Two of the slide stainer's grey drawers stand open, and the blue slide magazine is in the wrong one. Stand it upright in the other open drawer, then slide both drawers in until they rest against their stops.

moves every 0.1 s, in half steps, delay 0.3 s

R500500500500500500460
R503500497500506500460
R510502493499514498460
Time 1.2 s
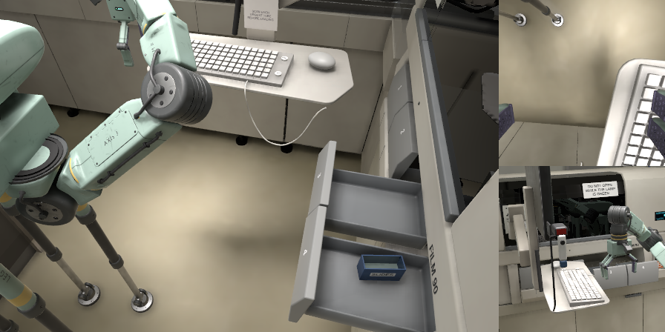C546 R432603448500600500517500599120e468586377

R518504484501524496460
R527508477501532496460
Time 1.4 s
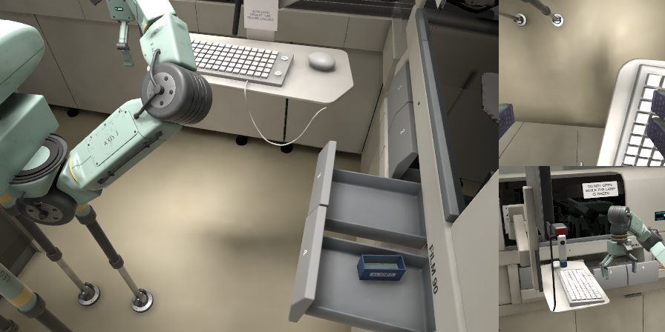C546 R433603448500600500519500598116e468585376

R538510466501536496460
R548512459501538496460
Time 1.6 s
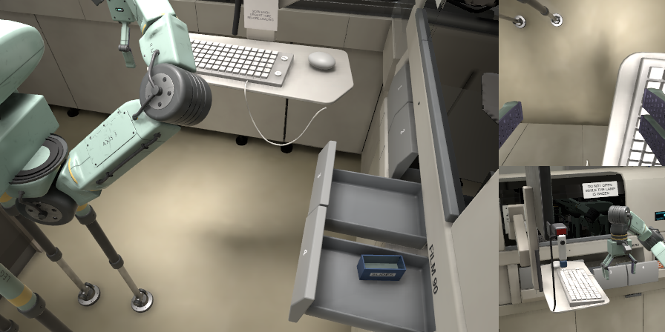C546 R434603447501600500524500597105e468585375

R555512452501536496463
R560514449501536496500
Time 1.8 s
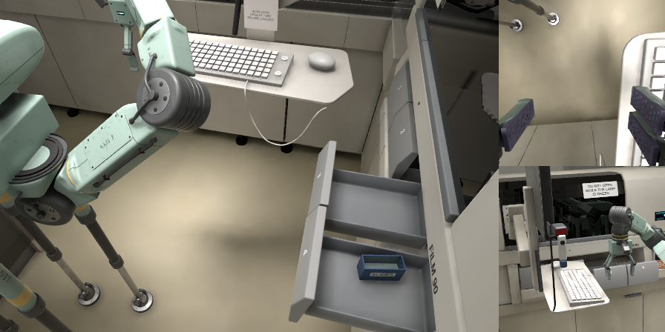C546 R439605442503600500540499592082e468584368

R561516446503538495500
R559514447503538495500
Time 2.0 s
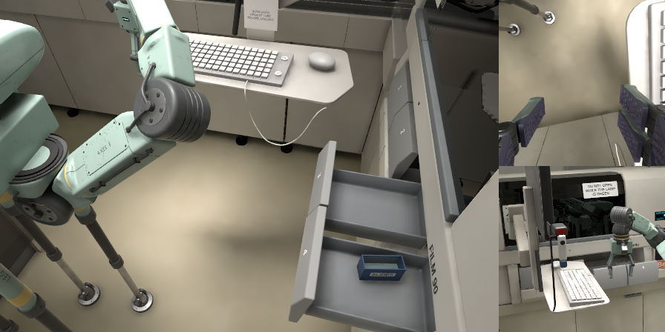C546 R444606437505600500552497585064e468585361

R560514449500536494500
R558514449500536494500
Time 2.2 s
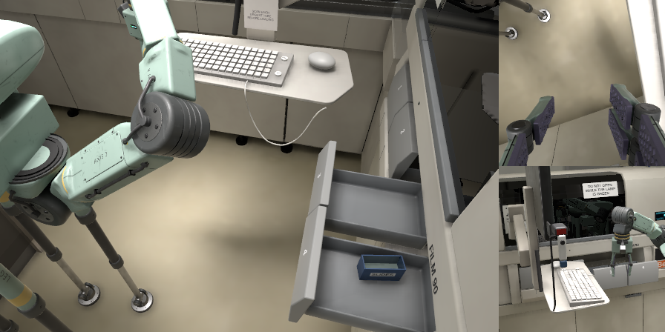C546 R449607433506600500561496579050e468586357

R560516449503536495500
R559514447505536494500
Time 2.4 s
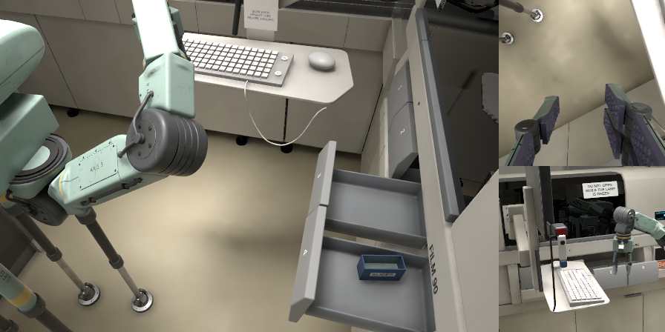C546 R456609427508600500572494569045e467588349

R560514449505538494500
R560514449503538495500
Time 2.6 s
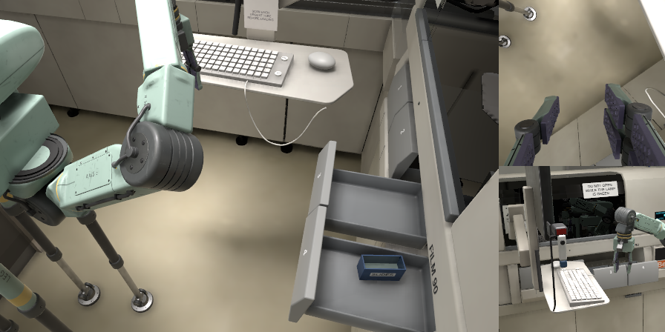C546 R462611421510599500581492558045e466589342

R560516449503536495500
R560516449505536494500
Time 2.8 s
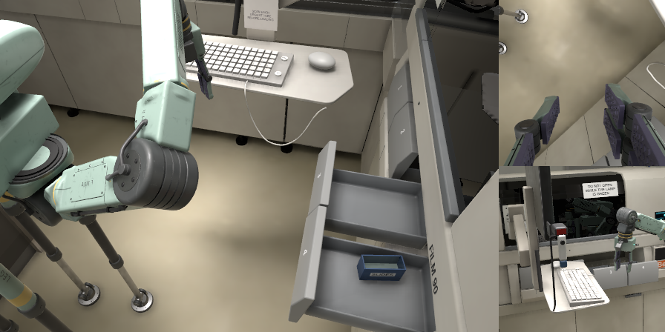C546 R469612415512599500588489546045e465591335

R560514449507536494500
R559514447507536494500
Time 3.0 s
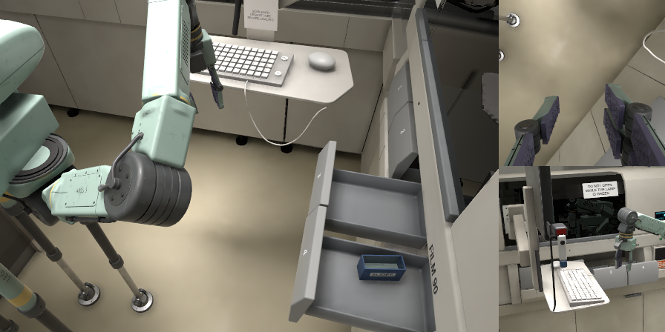C546 R476614409513599499594487533045e463592330

R559514447505536494500
R559514447505538494500
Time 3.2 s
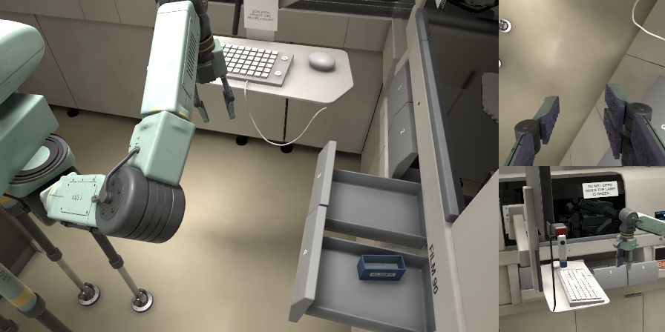C546 R482616403515599500597485519045e461594324

R560514449507538494500
R560514449507536494500
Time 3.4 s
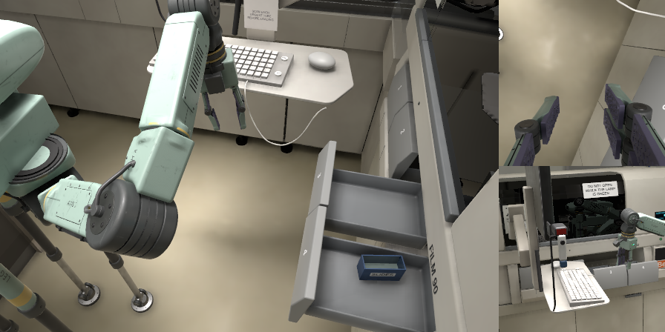C546 R489617397517599500598483505045e459596320

R560516449507536494500
R560516449508536493500
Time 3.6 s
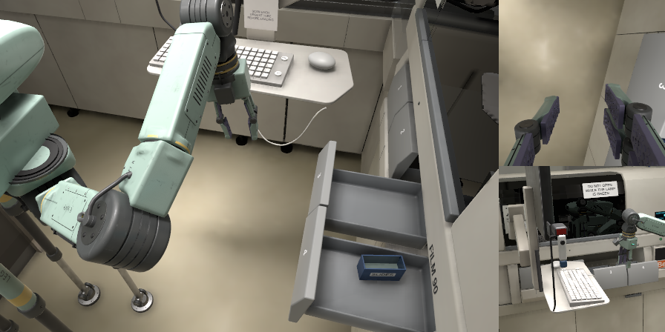C546 R495619392519598499598481491045e457597316

R558514449508534493500
R560514449508536493500
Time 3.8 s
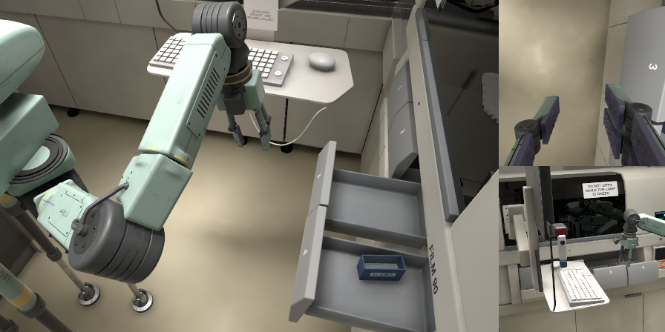C546 R503621384521598499594479473045e454599311

R559514447508536493500e493516483
R560514449508536493500e496516487
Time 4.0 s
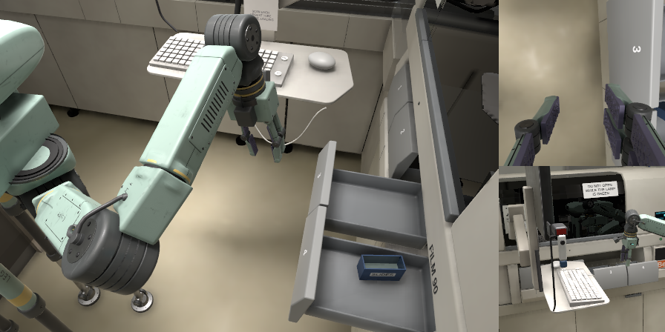C546 R510623379523597499589478460045e452601309

R560516449508536493500e497514488
R558514449508536493500
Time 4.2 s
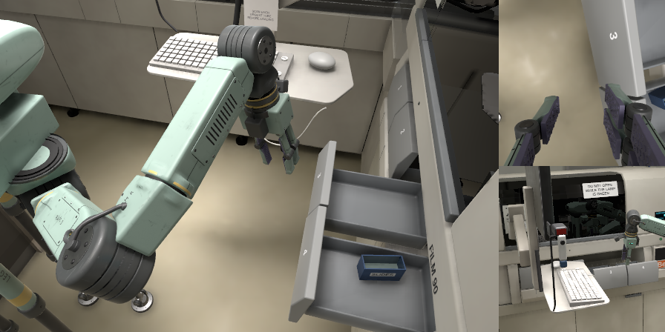C546 R515624374525597499584478450045e452601308

R559514447510536493500
R562514448510536493500
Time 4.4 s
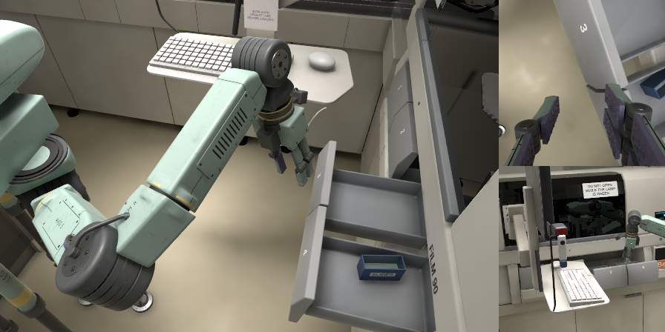C546 R523626367527596499574479436045e451604306

R560516449511534495500
R560516449511534495500
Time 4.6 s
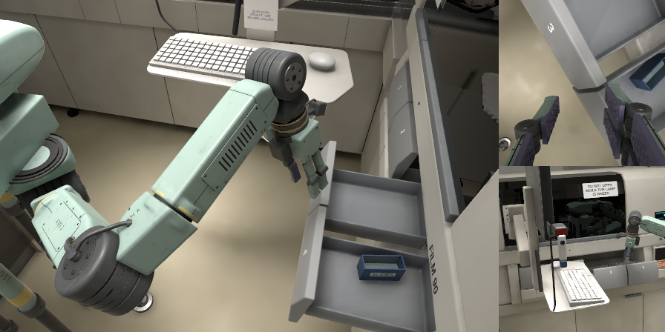C546 R529628361529596499564480425045e451605305

R558518449510536493500
R559520451512536492500
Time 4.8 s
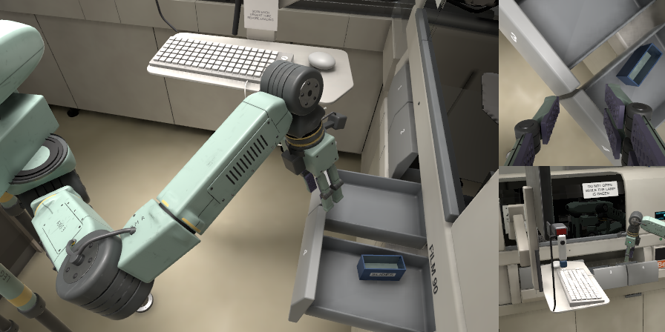C546 R534629356530595499555481419045e451606305

R557524452513534494500
R553528455513534494500
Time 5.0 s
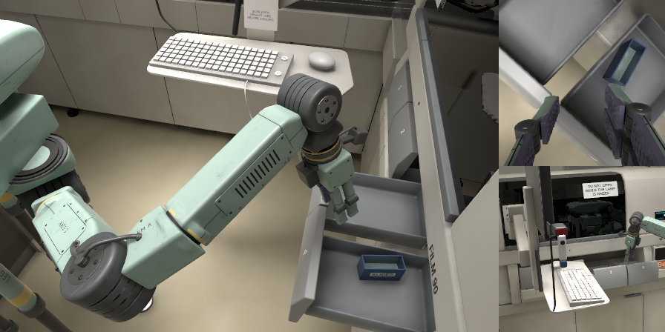C546 R541631350532595499544484411045e452607305

R546526464512534492500
R535524471512534492500
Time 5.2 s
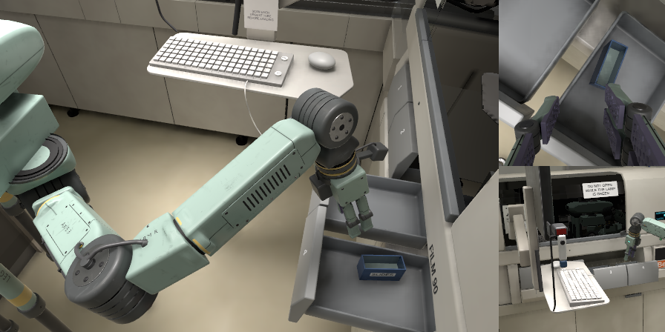C546 R547633345534594499530488406045e453609305

R525520478511532495500
R517512487509524495500
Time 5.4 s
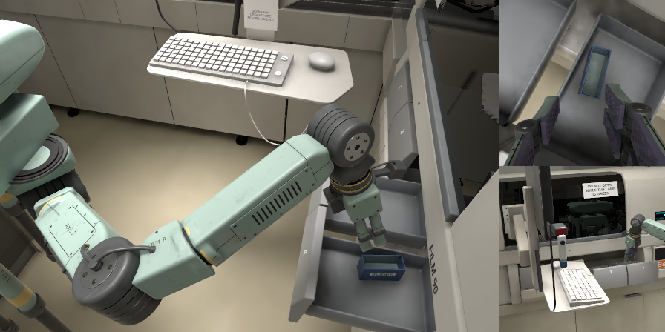C546 R553636340535594499518492402045e454611305

R508508493505514496500
R503504497501506498500
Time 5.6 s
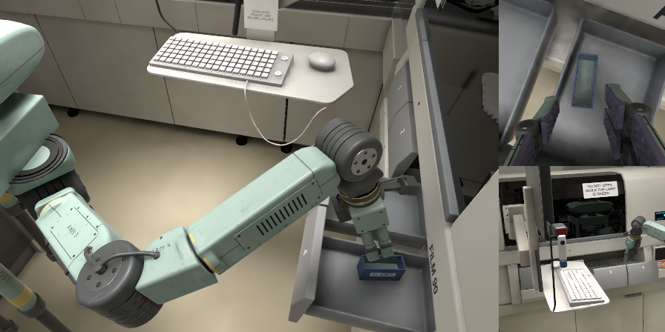C546 R556639337538593498505496400045e455613305

hold
R500500500500500500500
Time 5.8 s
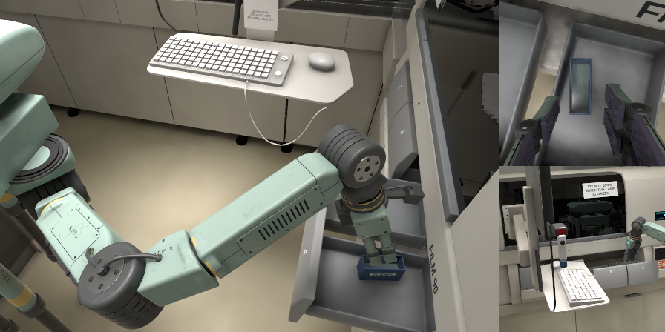C546 R558640336539592498497500400045e455614305

hold
R498504501501500502500
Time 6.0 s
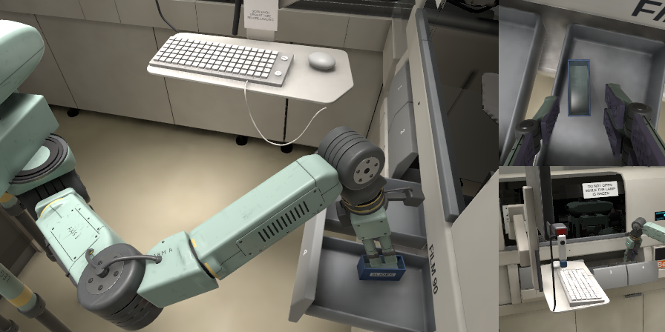C546 R558640335539592498495500400045e455614304

R498514501500498506500
R498532501501498510500
R499552502501498516500
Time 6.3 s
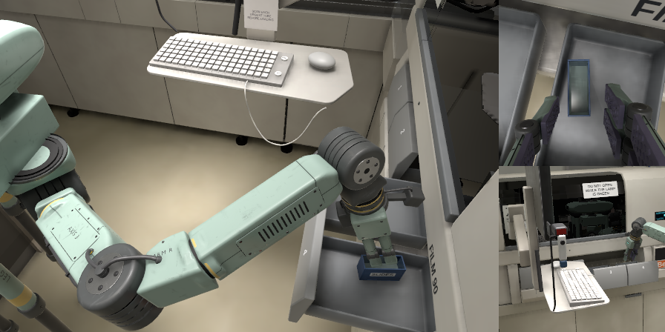C546 R558641335539592498495500400045e455614304

R499558502501498516500
R499552502501498510500
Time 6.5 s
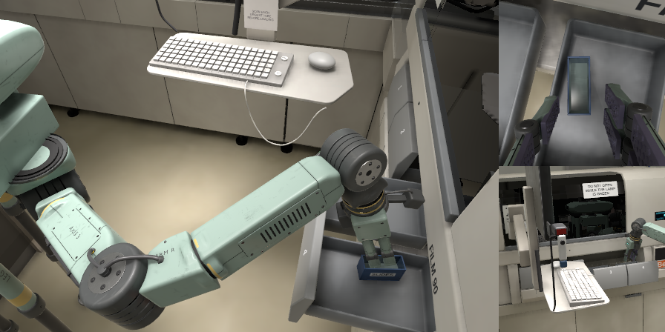C546 R558643335536593498496500400045e455615305

R498546501e505532494
R500542500e500528492
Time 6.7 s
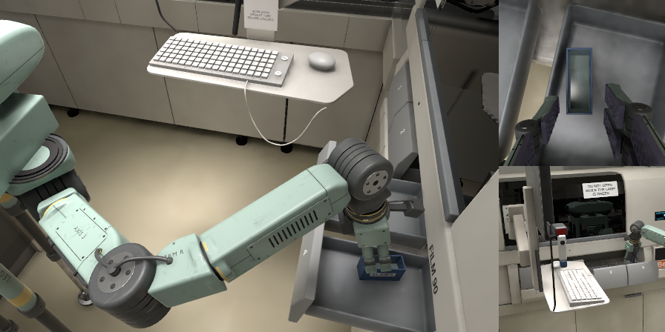C546 R557649336530595499497500400045e457617306

R500534500
R498526501
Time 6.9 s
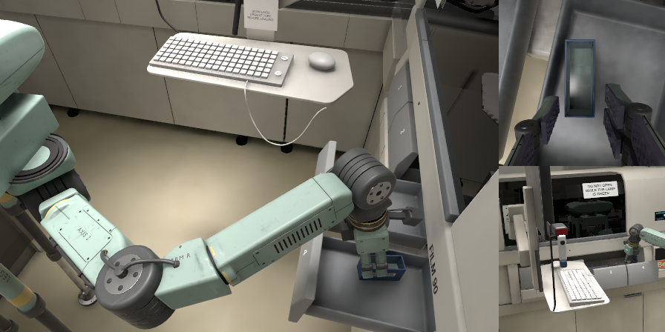C546 R557656336527596500497500400045e459621306

R499516498
hold
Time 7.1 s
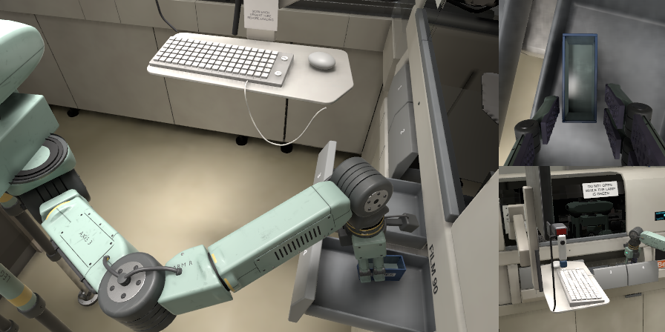C546 R557660336527596500497500400045e458623305

R500500500
hold
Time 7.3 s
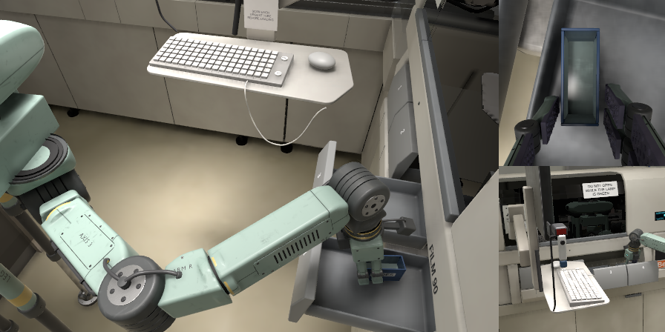C546 R557661336527596500497500400045e458624305

R500500500500500500483
hold
hold
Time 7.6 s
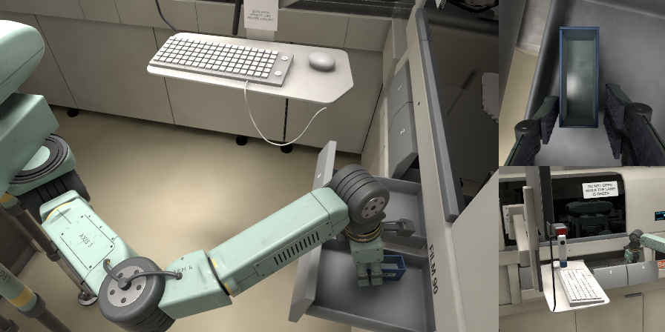C546 R557662336527596500497500400045e458624305

hold
hold
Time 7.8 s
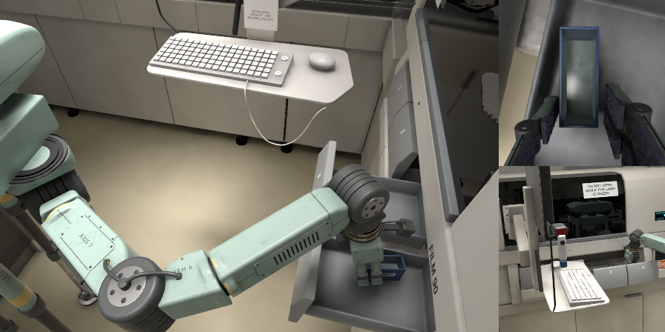C546 R557662336527596500497500400044e458624305

hold
hold
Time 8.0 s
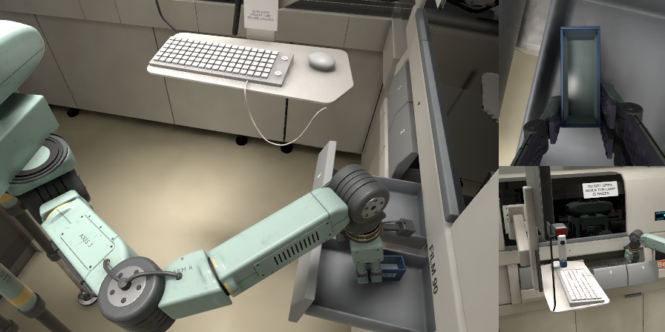C546 R557662336527596500497500400032e458624305

R500492500500500500495
R500482500
R500458500
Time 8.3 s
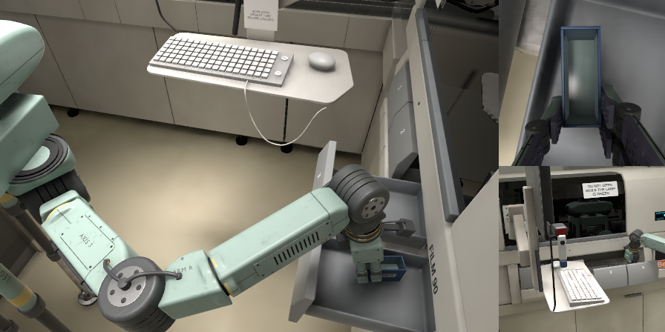C546 R557662336527596500497500400032e458624305

R499436498
R501428512
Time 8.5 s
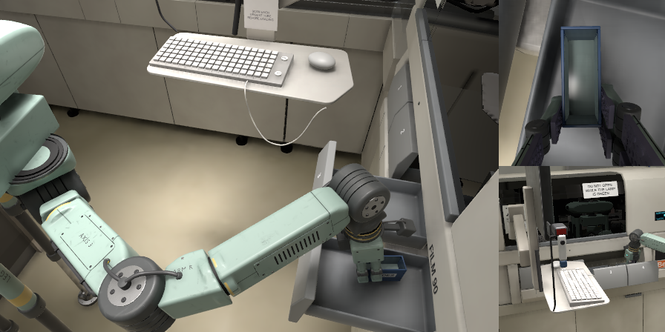C546 R557661336527596500497501400032e458624305

R506434534500504500500
R514454562498508501500
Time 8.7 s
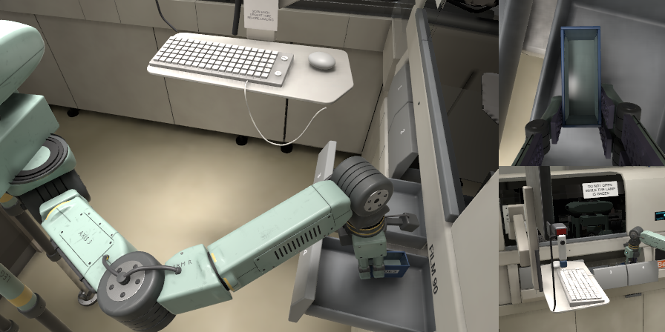C546 R557653335527596500497501400032e459620306

R519480584498512501500
R521496600499516498500
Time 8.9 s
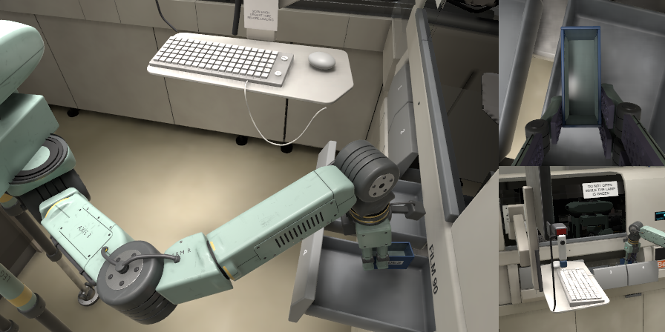C546 R557648338527596500497501400032e459618308

R522502602499518498500
R522506602499516498500
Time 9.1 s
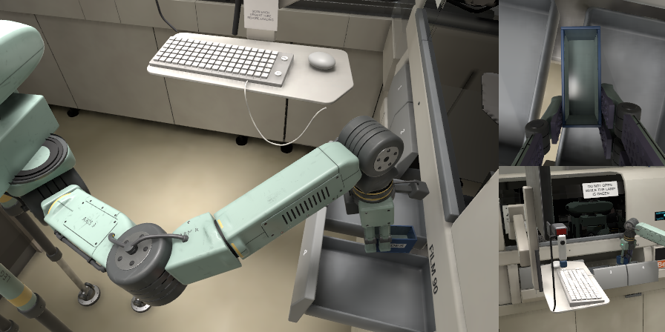C546 R559644345527596498493500400032e462614313

R520512596501516498500
R517532578502514499500
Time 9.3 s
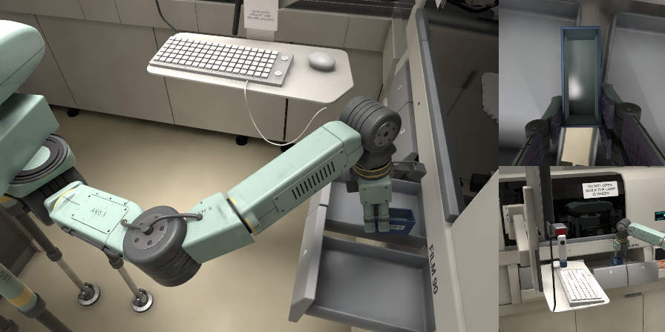C546 R563644359527596496485500401032e469612323

R511554551500508500500
R506566527
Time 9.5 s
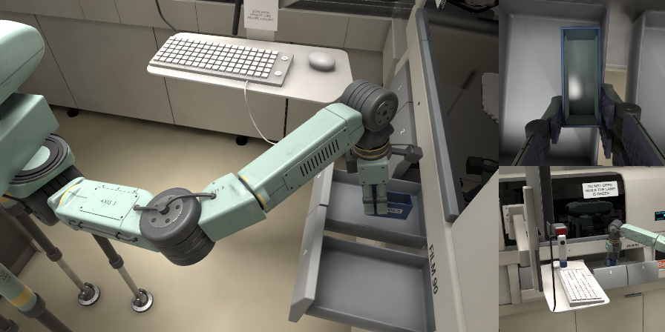C546 R565645370527596494479500402032e473612331

R501560510
R501544502
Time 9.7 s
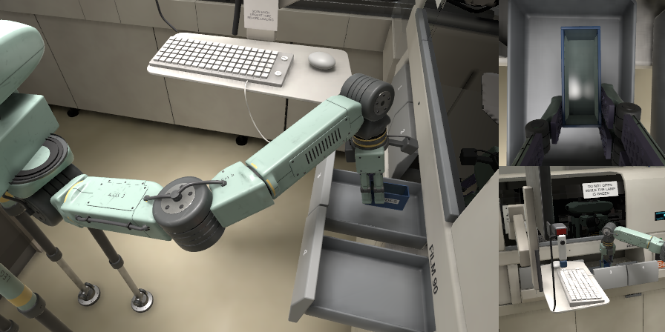C546 R566649375526596493476500403032e475613334

R499526498
R499514498
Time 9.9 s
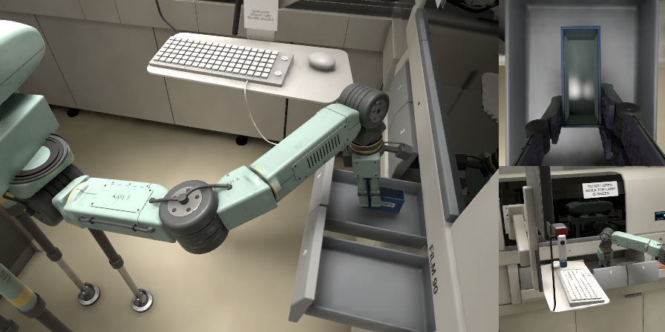C546 R567656377526596493475500403032e476616335

hold
R498500501500502500500
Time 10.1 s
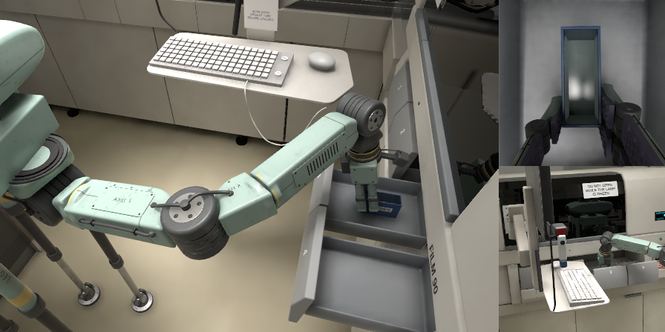C546 R567661377526596493475500403032e476618333

hold
R500500500
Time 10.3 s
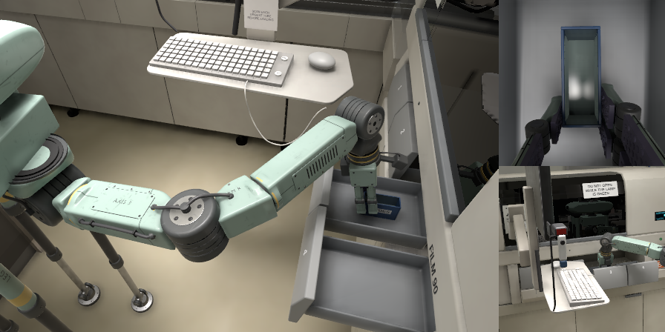C546 R567662377526596493475500403032e476619333

R500500500500498500519
hold
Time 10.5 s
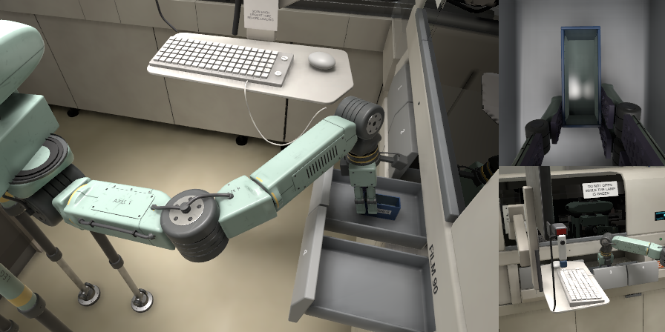C546 R567662377526596493474500403032e476619333

R500500500500500500500
hold
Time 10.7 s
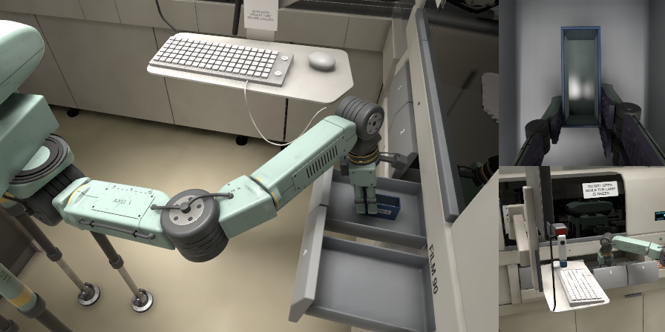C546 R567662377527596493475500403032e476619333

hold
hold
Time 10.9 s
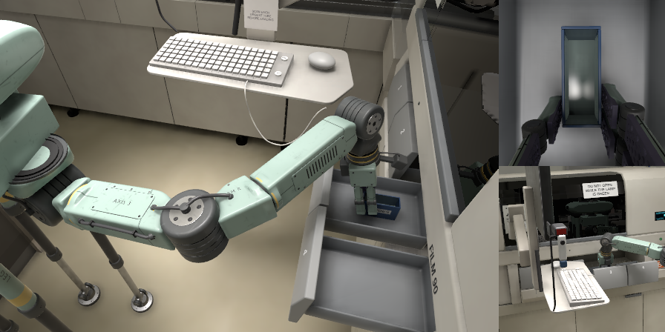C546 R567662377527596493475500403040e476619332

hold
R500492500e500504500
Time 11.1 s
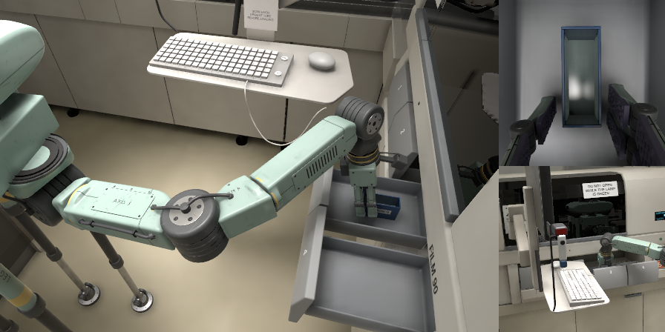C546 R567662377527596493475500403051e476619333

R500480500
R496458501
R488432503
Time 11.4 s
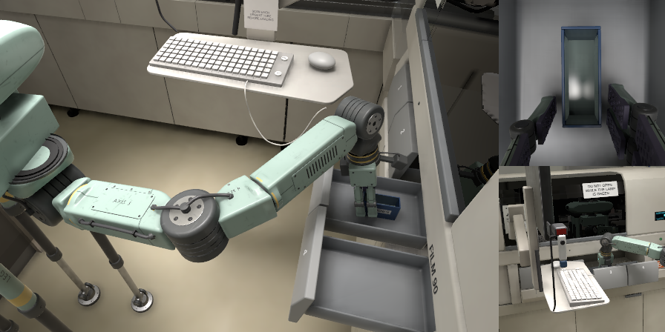C546 R567662377527596493475500403051e476619333

R473416506499500496500
R453410512497500488500
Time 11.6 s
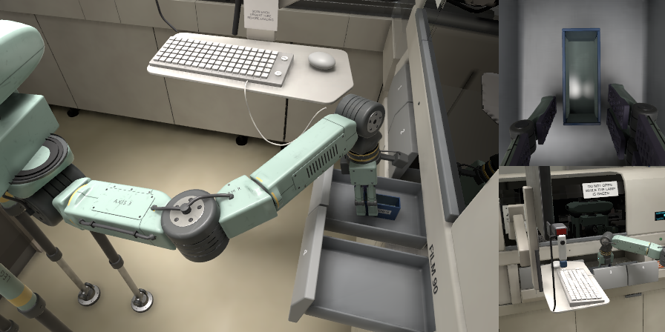C546 R567659377526596493475500403051e476618333

R434416511495500483500
R419428509494500481500
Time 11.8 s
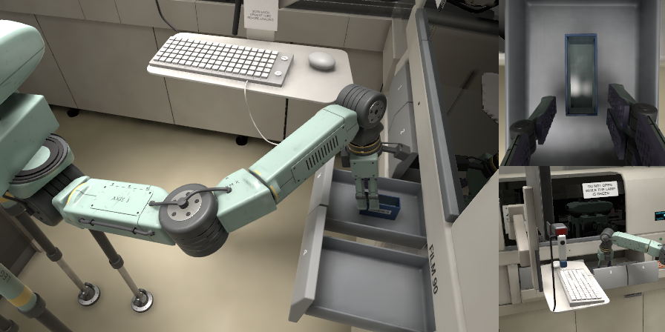C546 R565650378527596493475500403051e475613333

R407450503496500480500
R399474499496500480500e447482432
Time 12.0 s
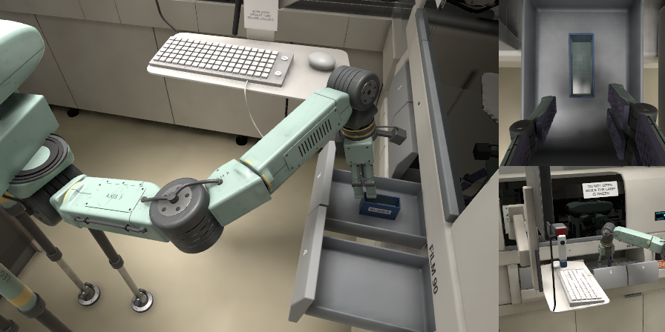C546 R559640379532594492475500403051e470607329

R398502495494500481500
R410530491495500483500
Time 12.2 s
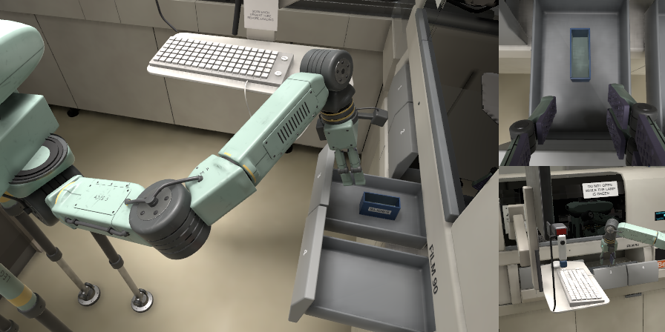C546 R552634380538592490475500403051e468605325

R435556492498500486500
R467574493498500492500
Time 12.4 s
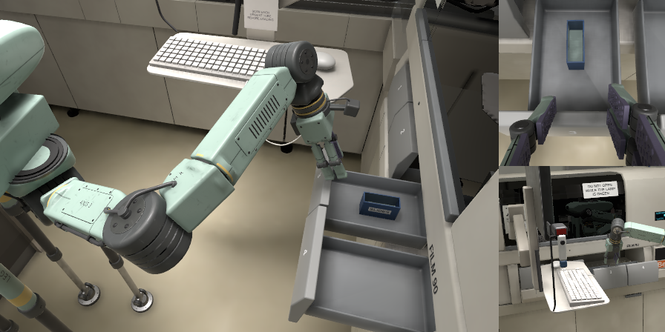C546 R541631380546588488475500403051e461603318

R489570497499500498500
R500550500
